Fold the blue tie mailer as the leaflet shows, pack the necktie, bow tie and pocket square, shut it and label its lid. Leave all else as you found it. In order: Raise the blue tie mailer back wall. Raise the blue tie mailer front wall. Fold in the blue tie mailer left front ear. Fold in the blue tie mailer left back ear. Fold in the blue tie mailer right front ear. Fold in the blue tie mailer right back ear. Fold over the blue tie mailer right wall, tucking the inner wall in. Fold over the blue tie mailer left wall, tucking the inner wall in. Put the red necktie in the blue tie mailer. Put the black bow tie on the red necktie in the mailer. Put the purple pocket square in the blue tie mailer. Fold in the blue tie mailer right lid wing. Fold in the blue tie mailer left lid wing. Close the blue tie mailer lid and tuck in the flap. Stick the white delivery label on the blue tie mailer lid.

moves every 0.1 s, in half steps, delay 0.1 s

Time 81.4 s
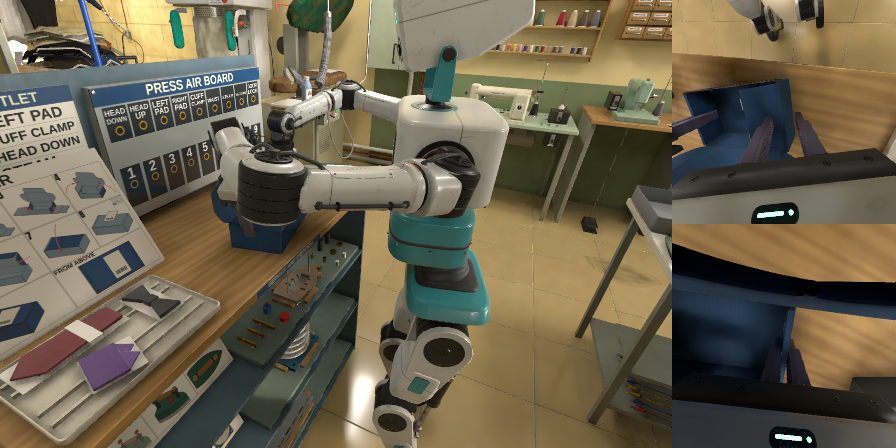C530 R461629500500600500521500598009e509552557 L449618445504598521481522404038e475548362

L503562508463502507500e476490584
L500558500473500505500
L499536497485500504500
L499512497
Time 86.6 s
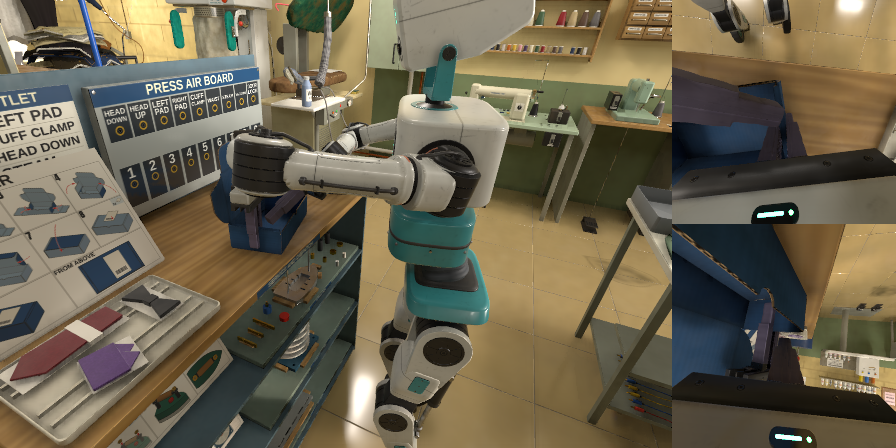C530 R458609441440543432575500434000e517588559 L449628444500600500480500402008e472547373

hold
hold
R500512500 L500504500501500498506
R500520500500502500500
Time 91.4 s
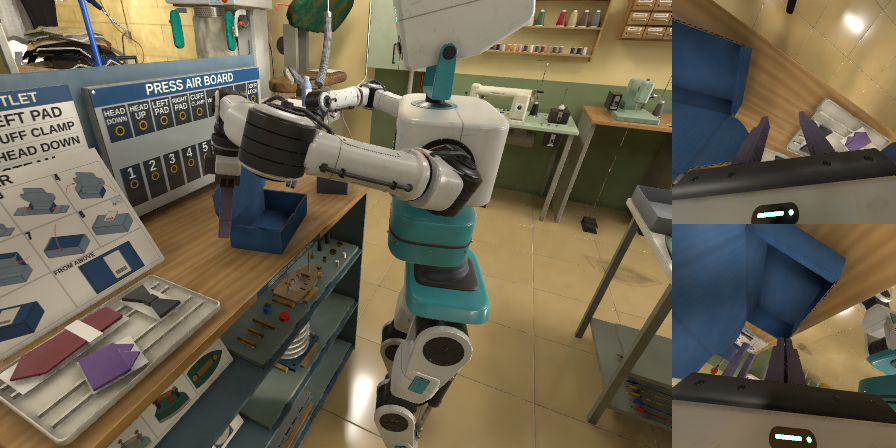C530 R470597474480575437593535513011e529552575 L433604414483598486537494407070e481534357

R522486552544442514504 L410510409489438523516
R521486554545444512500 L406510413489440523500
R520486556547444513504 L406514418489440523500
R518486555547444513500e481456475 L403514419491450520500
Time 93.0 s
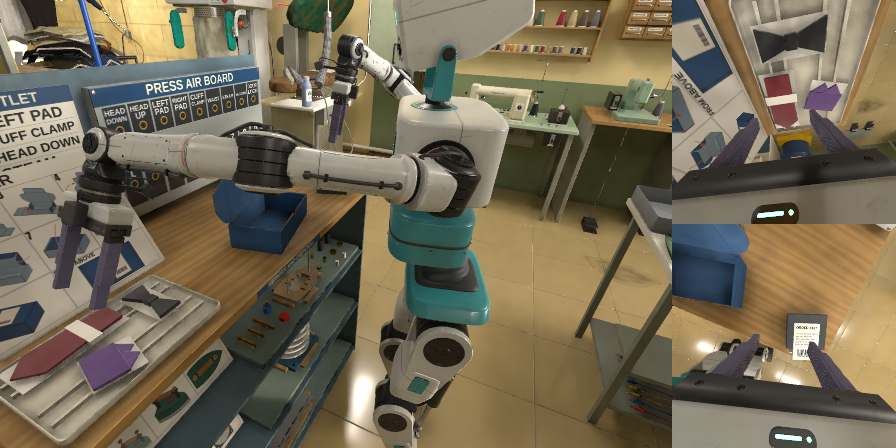C530 R500581534486599501518501598090e556545584 L387609369477588459589502454094e473545370

hold
R500500500
hold
hold
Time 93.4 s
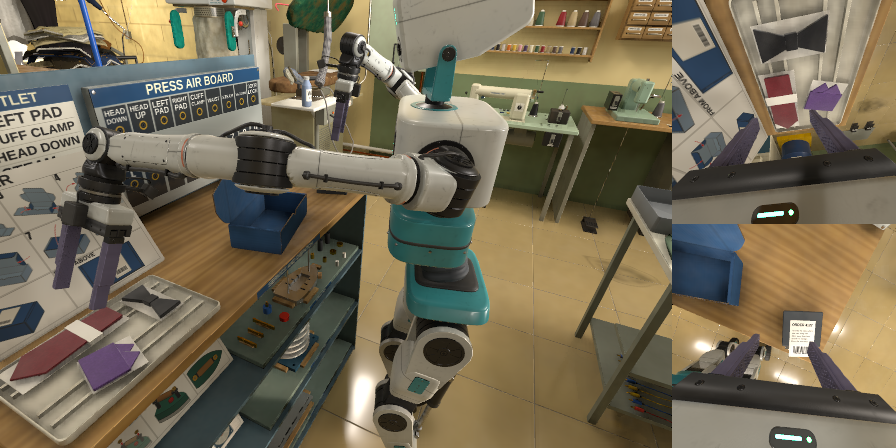C530 R501580536486599503518500598090e556545584 L387609369477588459589502454094e473545370

hold
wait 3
L491524491523500498495
L483546481542500496500
L483558479537500496500
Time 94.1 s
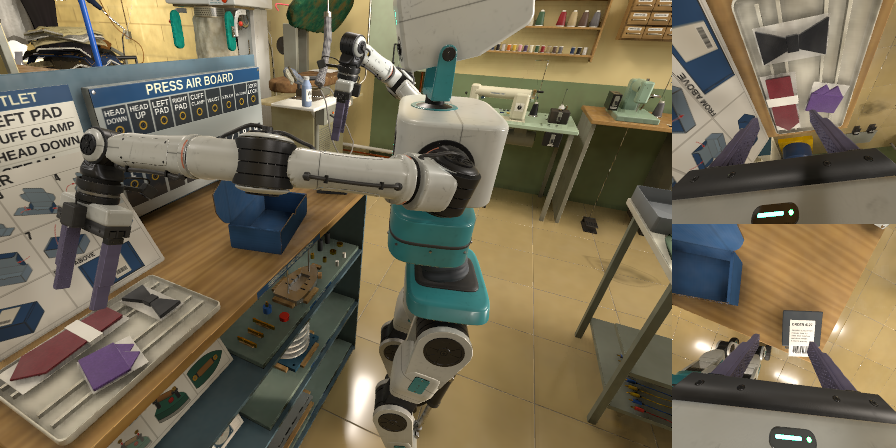C530 R501580536486599503518500598090e556545584 L386611368478591466589505454094e473547369

L490558489525500499500
L495552496513500502497
L498544499
R500500500 L500532500500500500500
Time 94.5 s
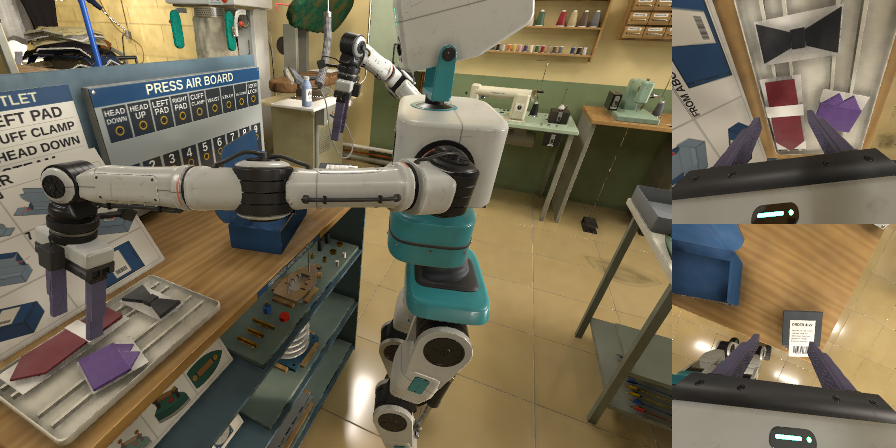C530 R501580536486599503518500598090e556545584 L384625365479597486589513456086e473556367

L500522500498500499495
L499512502
L500504500500500500495
hold
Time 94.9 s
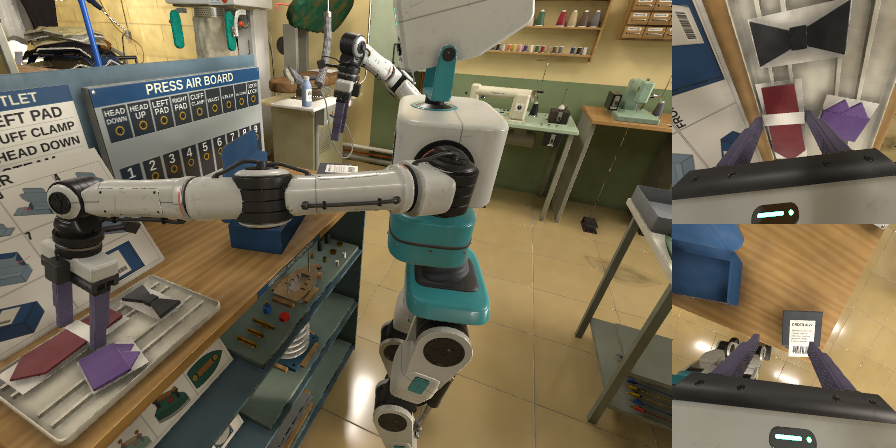C530 R501580536486599503518500598090e556545584 L384629365480597485589512456075e472558368

L500500500500500500495
hold
L500500500500500500495
hold
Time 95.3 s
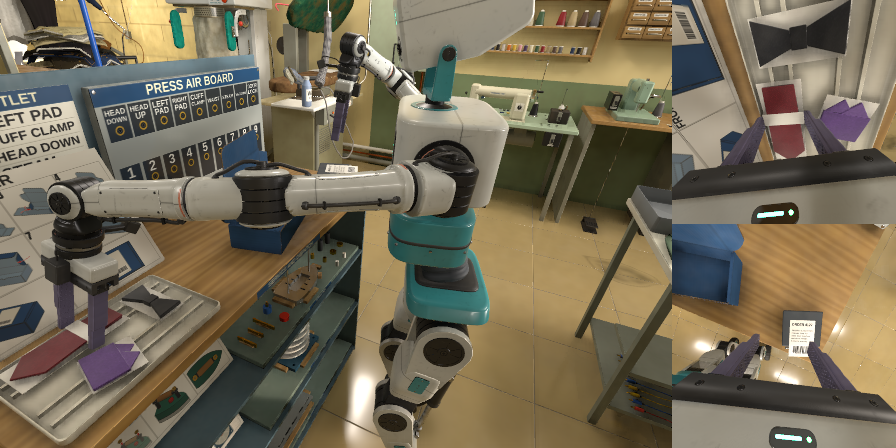C530 R501580536486599503518500598090e556545584 L384629365480597485589512456073e472558368

L500500500500500500495
hold
L500500500500500500495
L500496500500500500505
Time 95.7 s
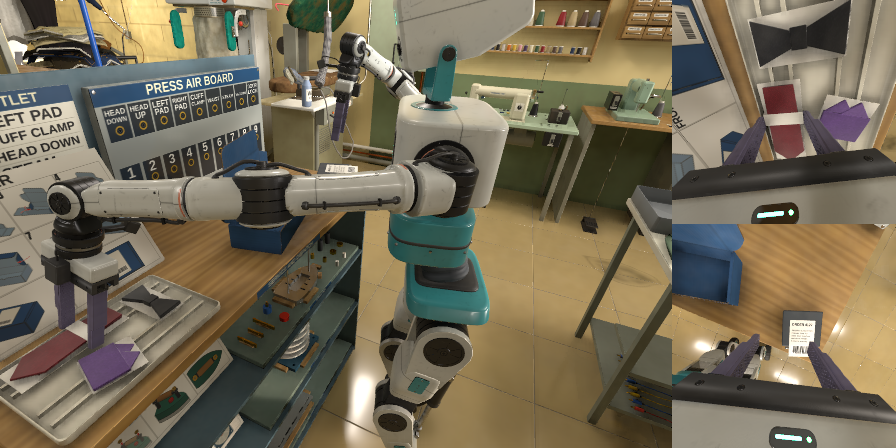C530 R501580536486599503518500598090e556545584 L384629365480597485589512456069e472558368

L498482499500500500505
L498464499500500500505
L500442500
L502430501500500500505
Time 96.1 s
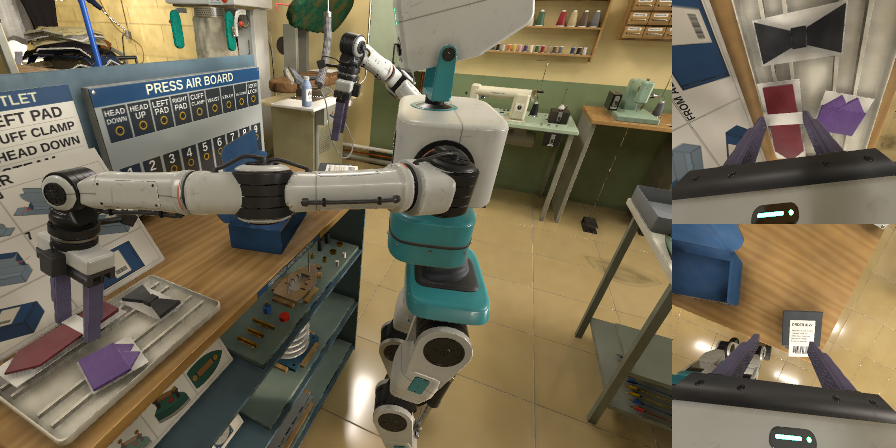C530 R501580536486599503518500598090e556545584 L384621365479597486589512456068e472554368

L502452501
L500484500
L498500499500500500505
hold
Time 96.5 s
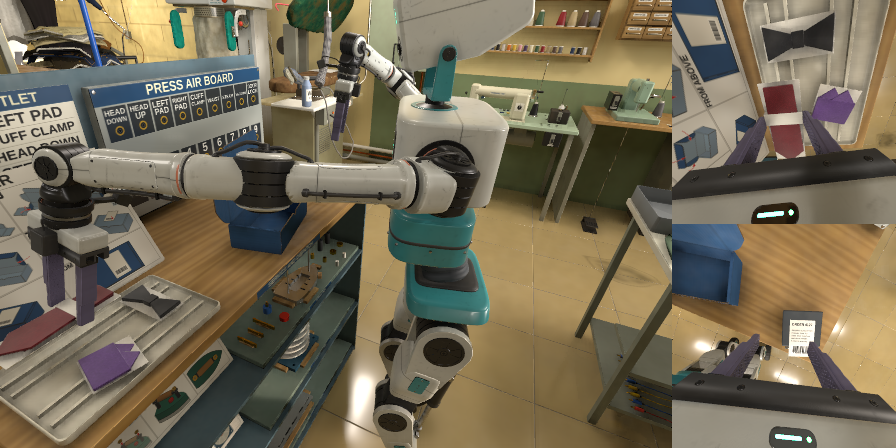C530 R501580536486599503518500598090e556545584 L384615365480597486589512456067e473551369

L504498502
L523488508500498500500
L545480512500496500500
L559478517500494500500
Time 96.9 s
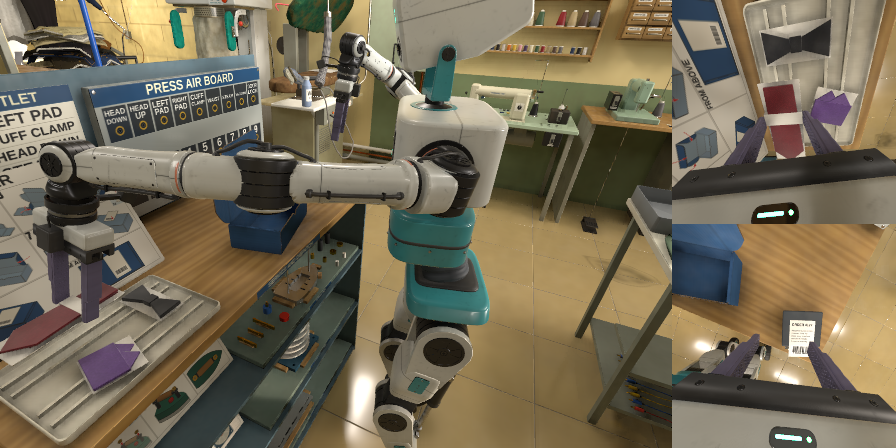C530 R501580536486599503518500598090e556545584 L387613366479597485589512457067e474550365

L567480527501494498500e536468442
L582484547501492498500
L594488564502490496500
L594490573502490496500
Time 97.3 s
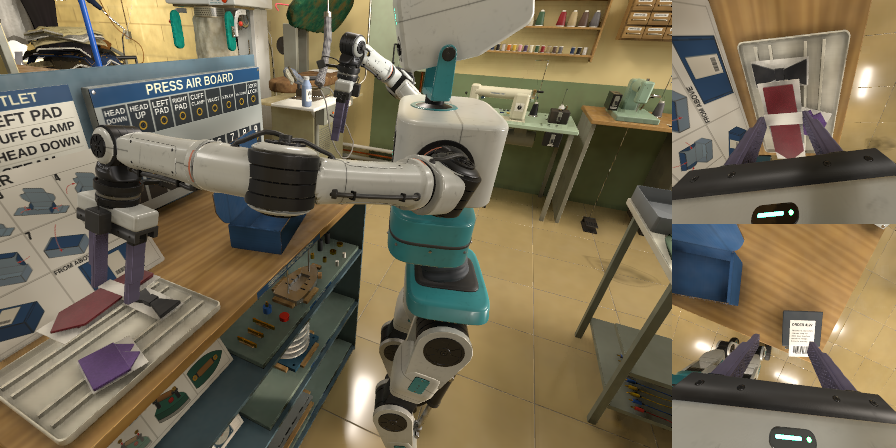C530 R501580536486599503518500598090e556545584 L406609377480597484592513463067e484542348

L588492580501490498500
L584494584501490498500
L580496589501492498500
L575496593499492497500e486478533
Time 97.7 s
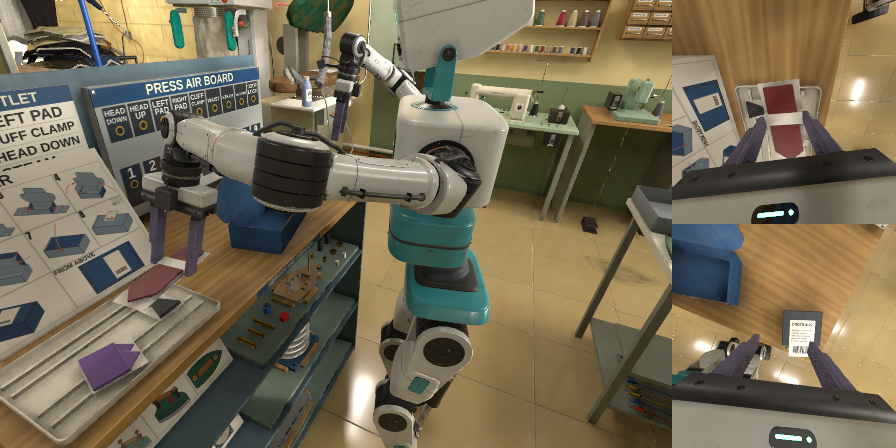C530 R501580536487599503518500598090e556545584 L423608392480597483594513469067e485539347

L572496596501494498500e480476546
L568498599501496498500e480478552
L565498602
L560500602
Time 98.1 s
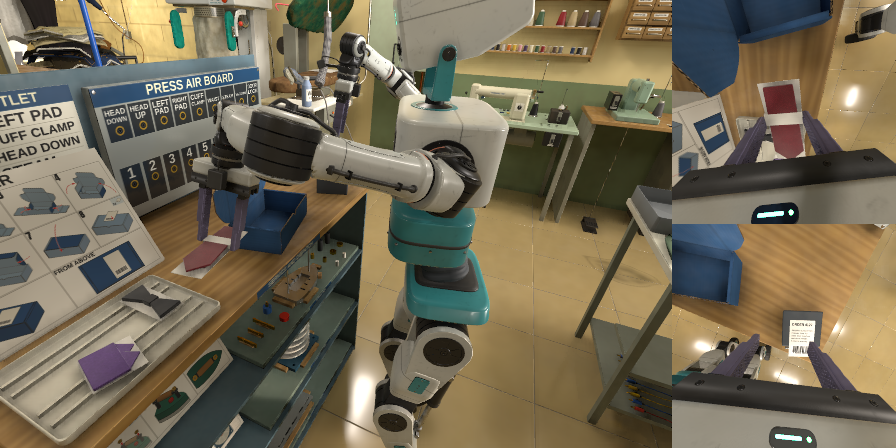C530 R501580536486599503518500598090e556545584 L438607414481597482595513473067e482534356

L557502604
L551500606
L546500608
L543502611e490492600
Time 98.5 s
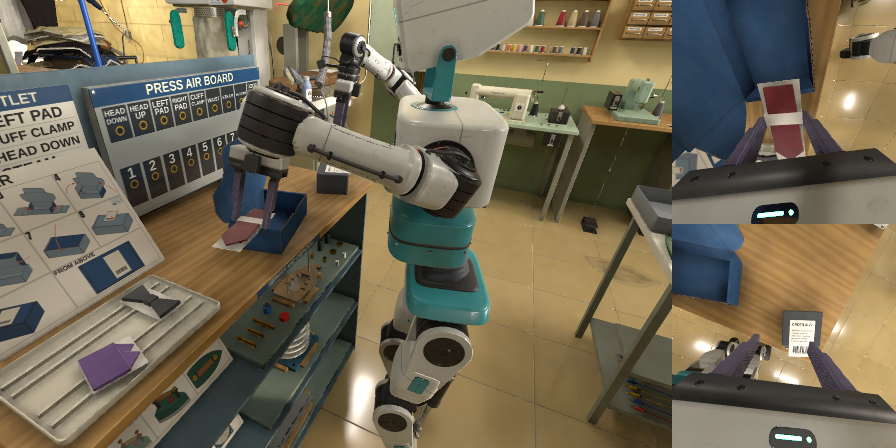C530 R501580536486599503518500598090e556545584 L451607440482597481595513473067e475532379

L535504612e497494605
L527504612
L516506611
L504508608
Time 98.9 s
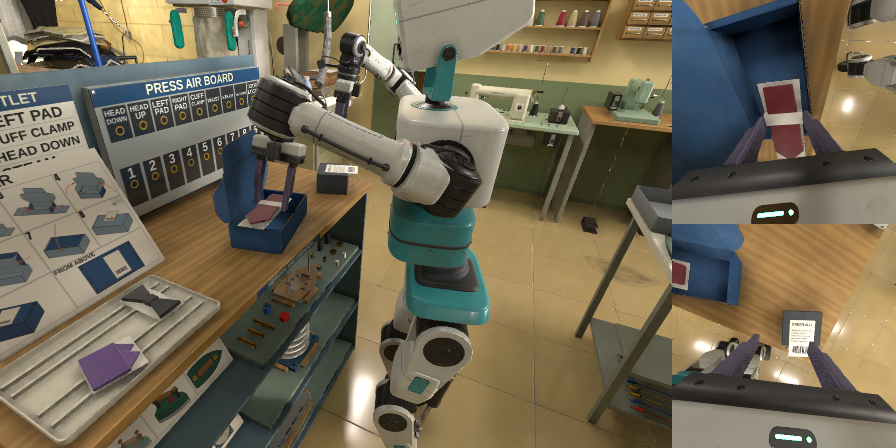C530 R501580536486599503518500598090e556545584 L457608465482597481596512473067e476532404

L496508587
L495504548
L496502518
hold
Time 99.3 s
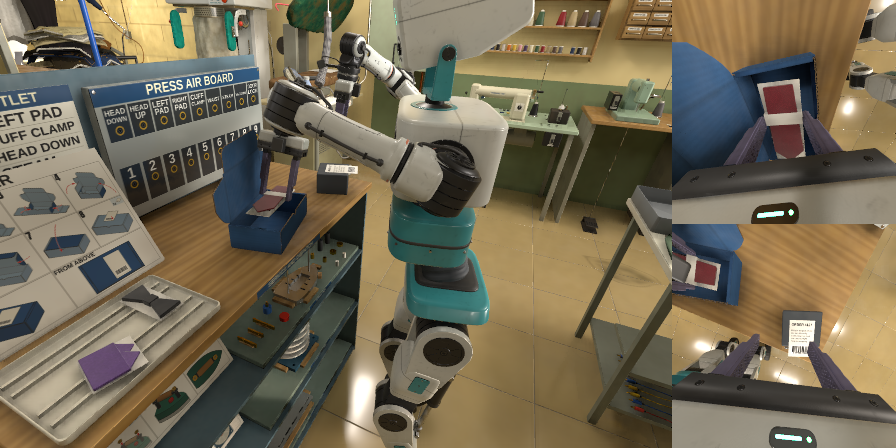C530 R501580536486599503518500598090e556545584 L457609478482597482595513473067e478535416

hold
hold
L496532498
L495566497
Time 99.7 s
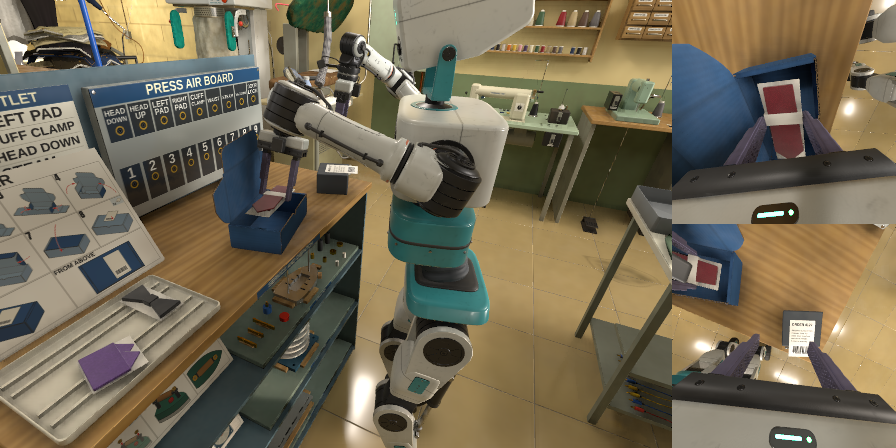C530 R501580536486599503518500598090e556545584 L457610478482597482595513473067e478535416

L495578497
L496572498
L501554498
L500534500500500500512
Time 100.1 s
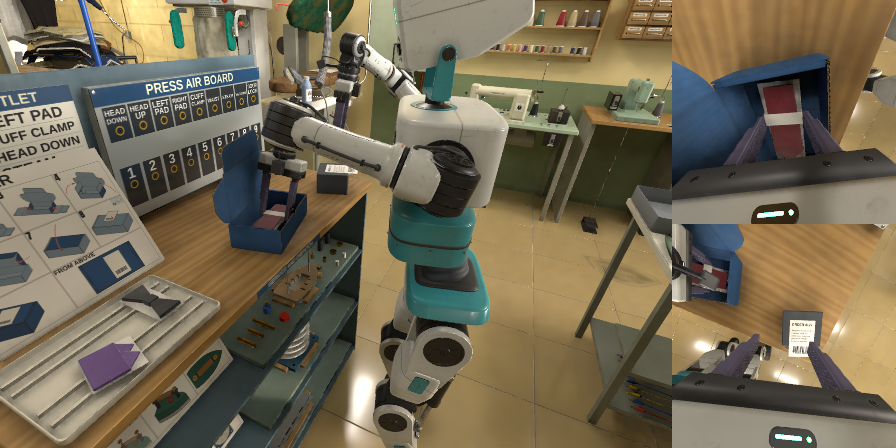C530 R501580536486599503518500598090e556545584 L456628478482597482595513473067e476544417

L500516500
hold
hold
hold
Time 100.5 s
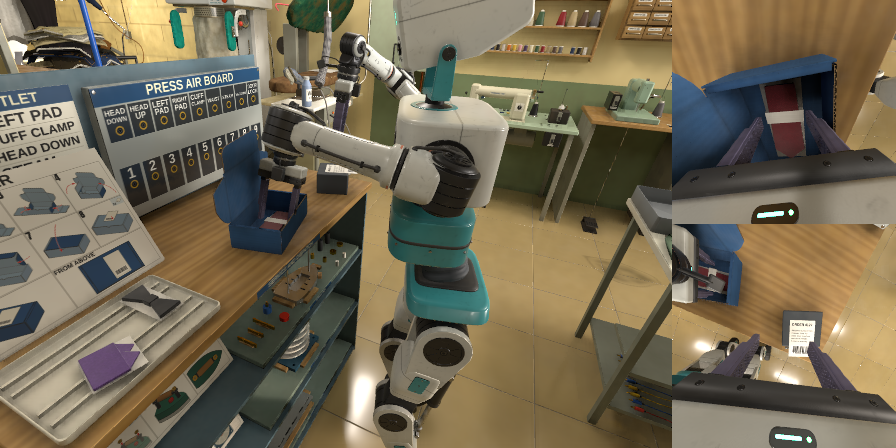C530 R501580536486599503518500598090e556545584 L456630478482597482595512473079e476546417

hold
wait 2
L500470500
L503440499
L507414499
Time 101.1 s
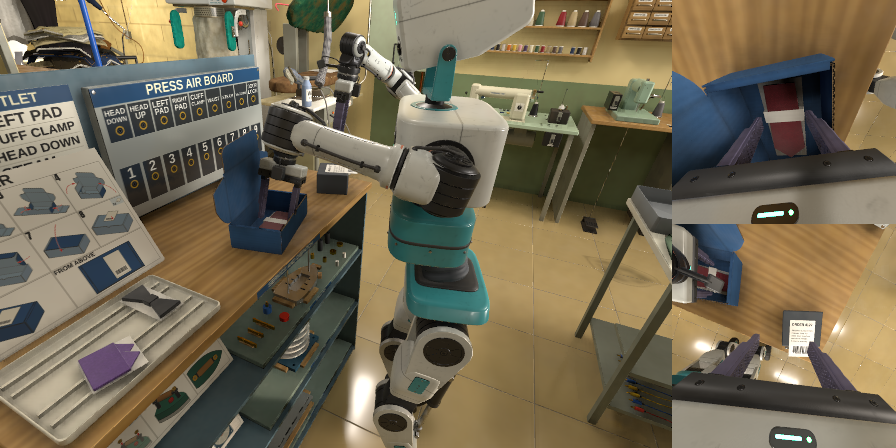C530 R501580536486599503518500598090e556545584 L456627478482597482595513473079e476544417

L507404490502498501500
L503424453508482502500e498448439
L497456412514466502495e489456393
L490480387518460504500
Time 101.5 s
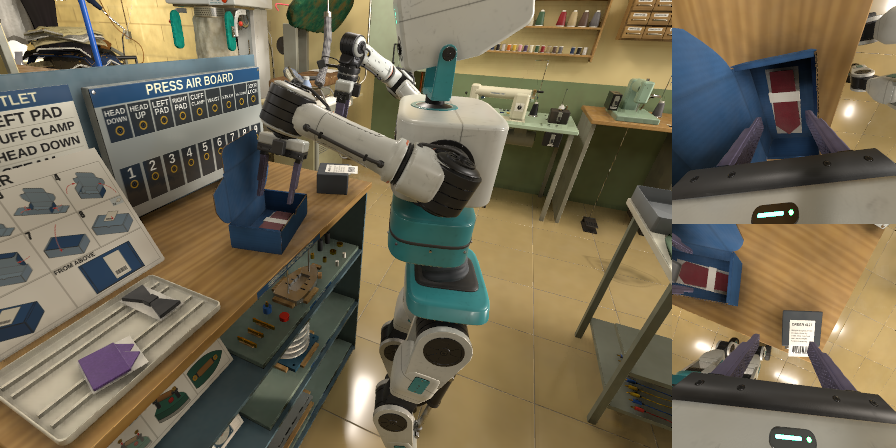C530 R501580536486599503518500598090e556545584 L457607471482597485597515482079e476531403

L482494379518458504500
L471500380518456504500
L460504384518456504495
L451506388516456503495
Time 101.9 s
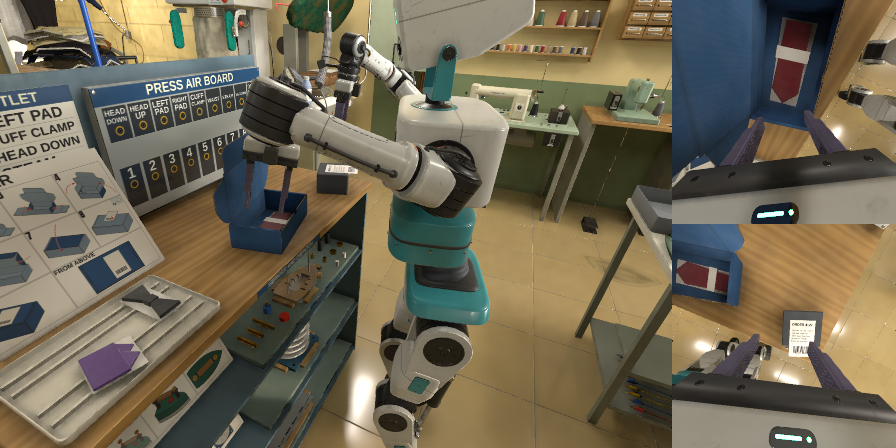C530 R501580536486599503518500598090e556545584 L453606447481598493597519512074e476530378

L440506392516456503495
L431506399512456497495e527518424
L421506405506456492495
L412506414503456488495
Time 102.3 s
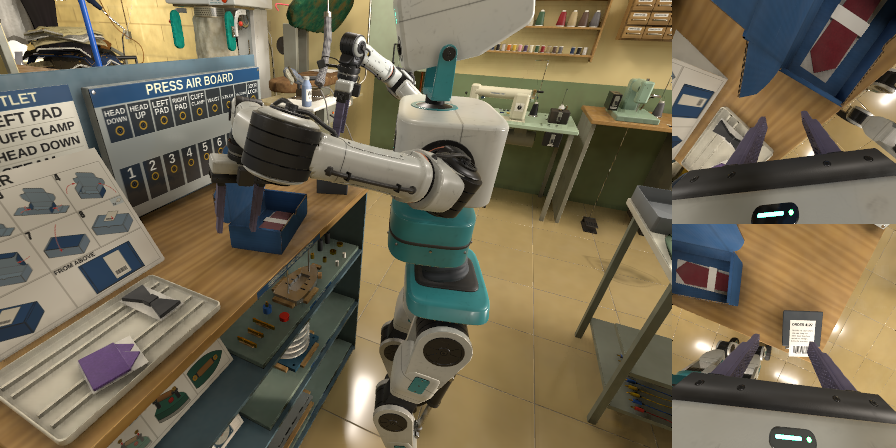C530 R501580536486599503518500598090e556545584 L440607423482598499587516547064e482535355

L410510420503454488495
L407510421503454488495
L407510421503456488495
L419510419504456491495
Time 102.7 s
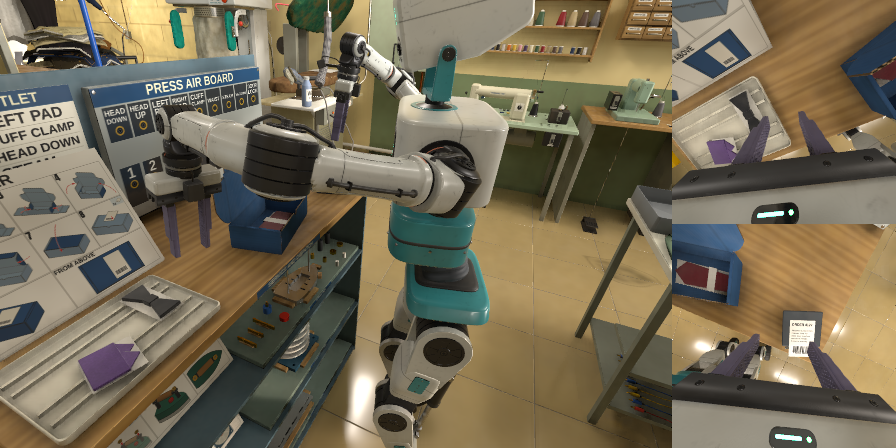C530 R501580536486599503518500598090e556545584 L418609402494600499563505577051e479541357

L432508424503460493497
L456502448500476496500
L479500479498490499500
L493500497
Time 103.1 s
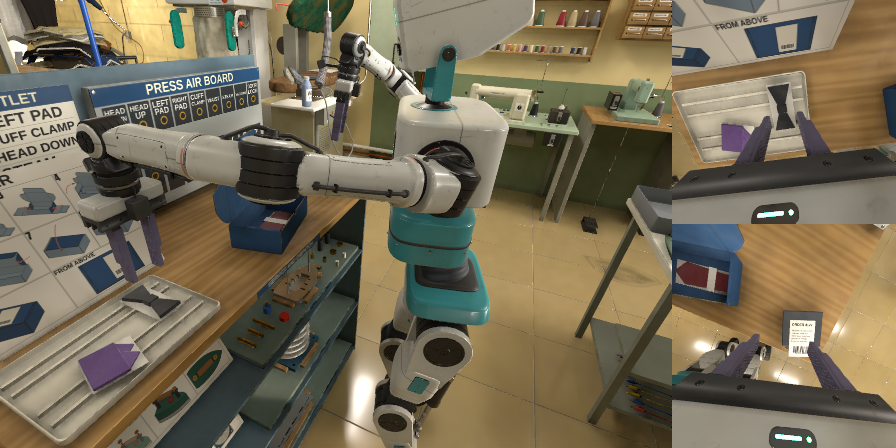C530 R501580536486599503518500598090e556545584 L406610388500600501544499590048e476544362

hold
hold
hold
L502522501500502500500
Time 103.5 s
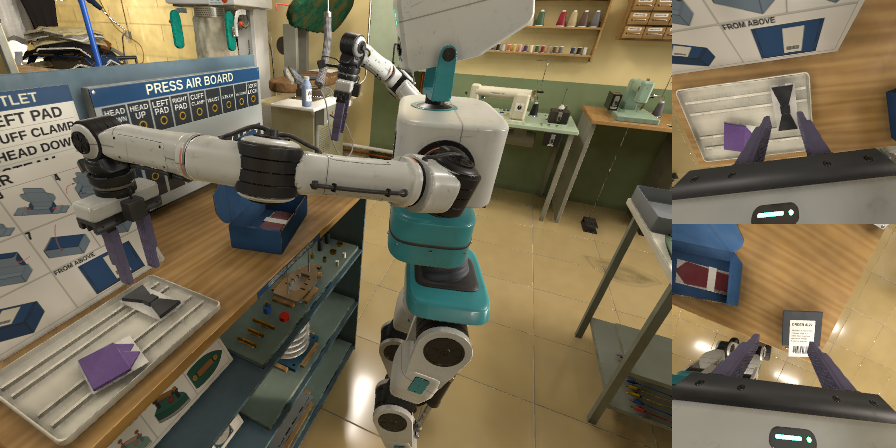C530 R501580536486599503518500598090e556545584 L405610388500600500542500591048e476544362

L502544501
L502554501500502500500
L500552500
L500548500
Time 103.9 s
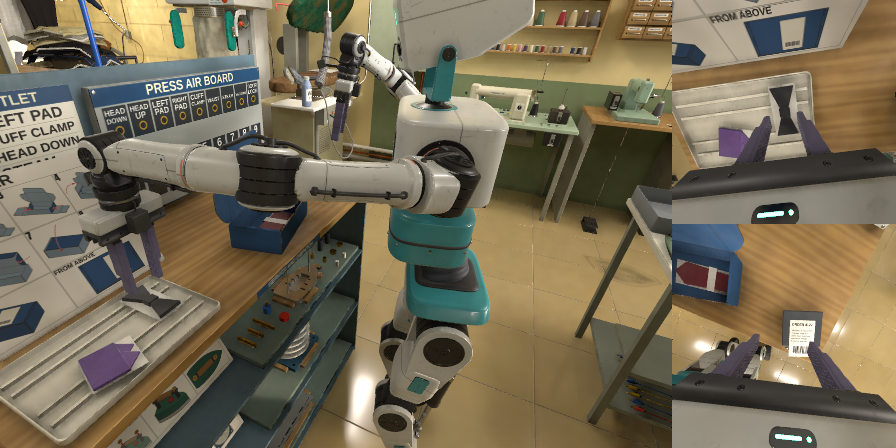C530 R501580536486599503518500598090e556545584 L405618388500600500544500590048e476548361

L500542500
L500532500
L500522500500500500495
L500512500
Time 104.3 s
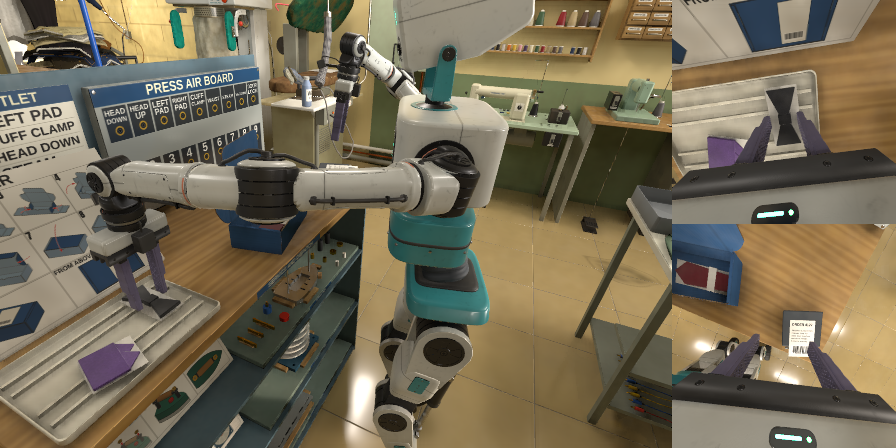C530 R501580536486599503518500598090e556545584 L405628388500600500544500590048e475552361

hold
L500500500500502500495
hold
L500500500500500500495
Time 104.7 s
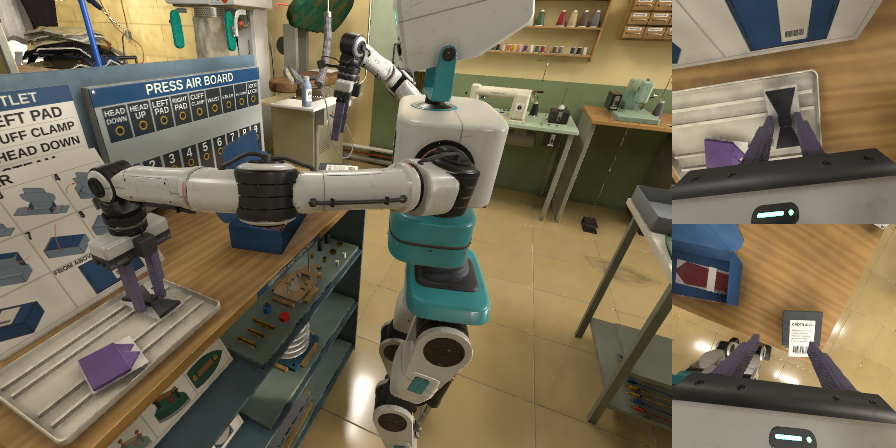C530 R501580536486599503518500598090e556545584 L405629388500600500544500590038e475553361

hold
L500500500500500500495
hold
L500500500500500500495
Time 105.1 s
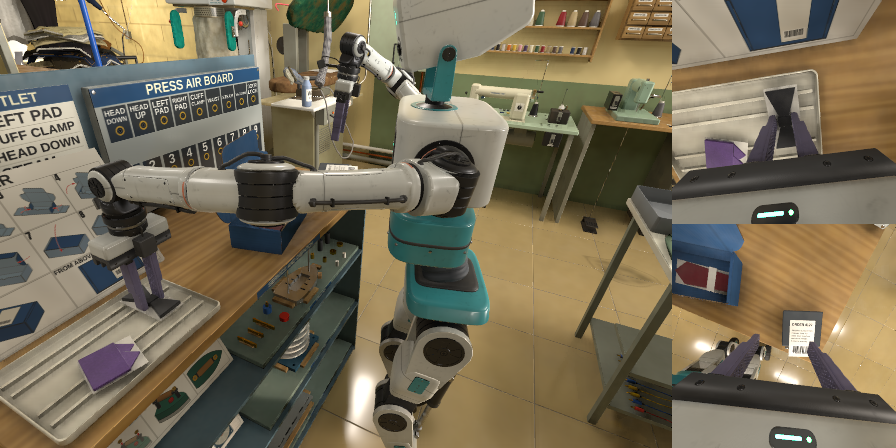C530 R501580536486599503518500598090e556545584 L405629388500600500544500590028e475553361

hold
L500500500500500500495
hold
L500500500500500500495
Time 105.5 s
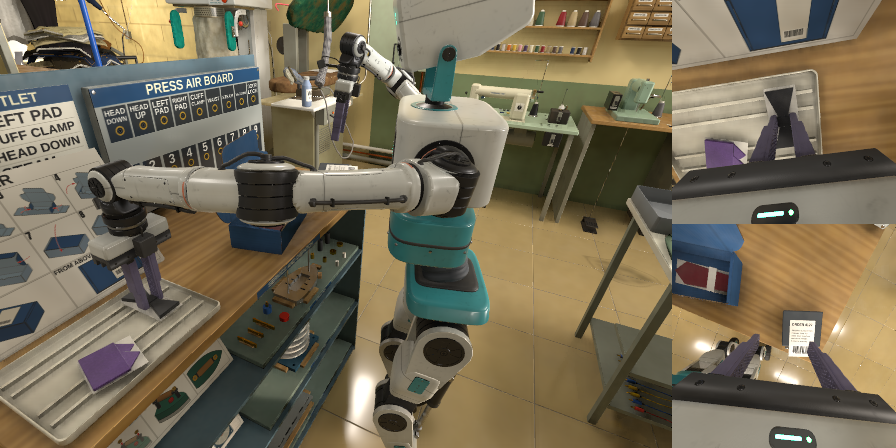C530 R501580536486599503518500598090e556545584 L405629388500600500544500590022e475553361

L500500500500500500505
L500500500500500500505
L500500500500500500505
hold
L500500500500500500505
L500496500
L500484500500500500505
L502468501500502500500
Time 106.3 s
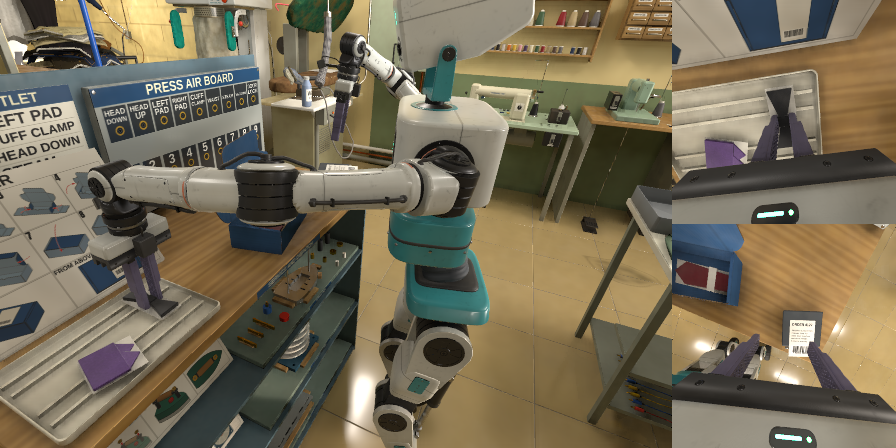C530 R501580536486599503518500598090e556545584 L405629388500600500544500590020e475553361

L506450507500512500500e505472498
L512442517500526500500e505468498
L531456532500546500500e511472485
L549476545500562500500
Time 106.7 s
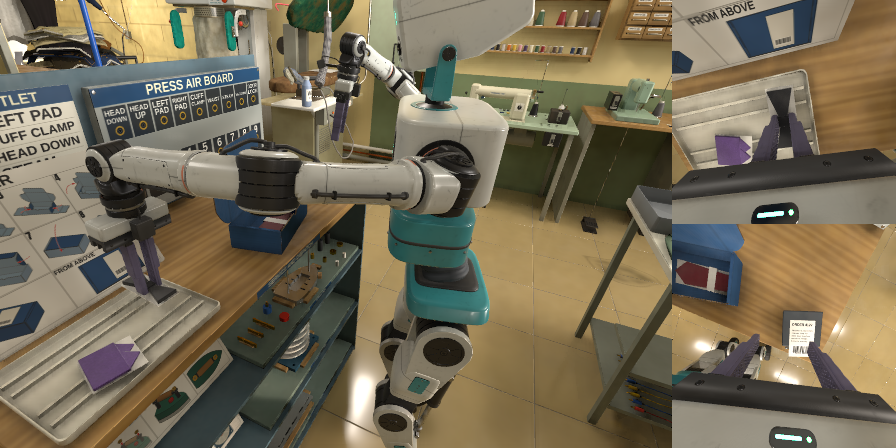C530 R501580536486599503518500598090e556545584 L407619390499600500553500585019e476547360

L559486548500566500505
L563490550501566498500
L564488548501566498500
L564488548501568498500
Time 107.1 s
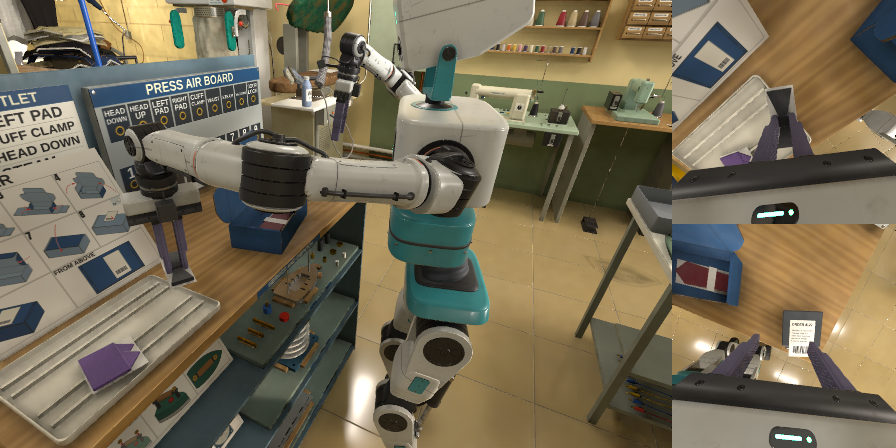C530 R501580536486599503518500598090e556545584 L421614402499600500590501543019e480543354

L563488545501568498500
L564488548499564497500e504486500
L567488554499554497500
L573486561501542498500
